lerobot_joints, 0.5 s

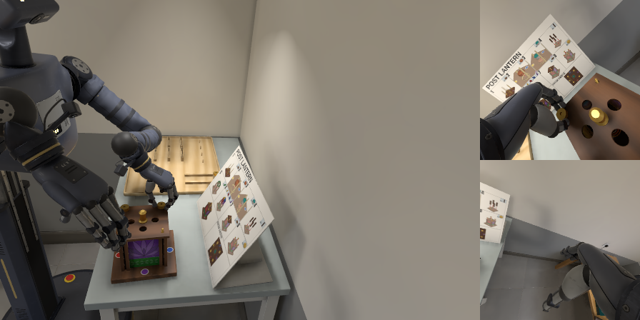R joints 94 95 -63 127 82 -90 45, 400 -422 417, 0 0 -100, 97 -26 0, 96, tips 15 -12 123, 21 106 124, 4 106 125, -13 107 122, -28 104 102. L joints 47 9 -71 117 13 -110 77, 427 -45 172, 0 -1 -100, -100 -1 0, 23, tips 15 -27 124, 24 -65 125, 7 -65 126, -10 -40 66, -21 -39 60. Torso joints 766. Base. Camera 614 -836 817, 5 87 -50, 99 1 11
{"right_j1.pos": 94.3, "right_j2.pos": 95.1, "right_j3.pos": -62.7, "right_j4.pos": 126.5, "right_j5.pos": 81.9, "right_j6.pos": -89.6, "right_j7.pos": 44.7, "right_grip.pos": 100, "right_thumb_x.pos": 15.0, "right_thumb_y.pos": -12.1, "right_thumb_z.pos": 123.1, "right_index_x.pos": 21.1, "right_index_y.pos": 105.7, "right_index_z.pos": 124.2, "right_middle_x.pos": 4.0, "right_middle_y.pos": 106.3, "right_middle_z.pos": 125.3, "right_ring_x.pos": -12.5, "right_ring_y.pos": 106.7, "right_ring_z.pos": 121.6, "right_little_x.pos": -28.1, "right_little_y.pos": 104.4, "right_little_z.pos": 102.2, "left_j1.pos": 47.0, "left_j2.pos": 9.1, "left_j3.pos": -71.3, "left_j4.pos": 116.6, "left_j5.pos": 13.1, "left_j6.pos": -110.4, "left_j7.pos": 76.7, "left_grip.pos": 24, "left_thumb_x.pos": 15.3, "left_thumb_y.pos": -27.2, "left_thumb_z.pos": 124.3, "left_index_x.pos": 23.7, "left_index_y.pos": -65.0, "left_index_z.pos": 125.5, "left_middle_x.pos": 6.7, "left_middle_y.pos": -64.8, "left_middle_z.pos": 125.8, "left_ring_x.pos": -9.9, "left_ring_y.pos": -39.9, "left_ring_z.pos": 66.2, "left_little_x.pos": -21.1, "left_little_y.pos": -39.0, "left_little_z.pos": 59.7, "t1.pos": 765.9, "forward.pos": 0.0, "left.pos": 0.0, "turn_left.pos": 0.0}

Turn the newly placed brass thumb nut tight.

{"right_j1.pos": 94.2, "right_j2.pos": 95.1, "right_j3.pos": -62.8, "right_j4.pos": 126.3, "right_j5.pos": 82.0, "right_j6.pos": -89.4, "right_j7.pos": 44.5, "right_grip.pos": 100, "right_thumb_x.pos": 14.9, "right_thumb_y.pos": -12.0, "right_thumb_z.pos": 123.1, "right_index_x.pos": 21.1, "right_index_y.pos": 105.6, "right_index_z.pos": 124.3, "right_middle_x.pos": 3.9, "right_middle_y.pos": 106.3, "right_middle_z.pos": 125.3, "right_ring_x.pos": -12.6, "right_ring_y.pos": 106.7, "right_ring_z.pos": 121.6, "right_little_x.pos": -28.2, "right_little_y.pos": 104.3, "right_little_z.pos": 102.2, "left_j1.pos": 53.4, "left_j2.pos": 23.8, "left_j3.pos": -70.9, "left_j4.pos": 117.7, "left_j5.pos": 40.8, "left_j6.pos": -75.7, "left_j7.pos": 33.3, "left_grip.pos": 2, "left_thumb_x.pos": 16.7, "left_thumb_y.pos": -45.1, "left_thumb_z.pos": 119.2, "left_index_x.pos": 22.6, "left_index_y.pos": -57.8, "left_index_z.pos": 123.1, "left_middle_x.pos": 5.5, "left_middle_y.pos": -54.8, "left_middle_z.pos": 121.9, "left_ring_x.pos": -9.9, "left_ring_y.pos": -39.9, "left_ring_z.pos": 63.2, "left_little_x.pos": -20.6, "left_little_y.pos": -39.0, "left_little_z.pos": 56.7, "t1.pos": 765.5, "forward.pos": 0.2, "left.pos": 0.0, "turn_left.pos": 0.0}
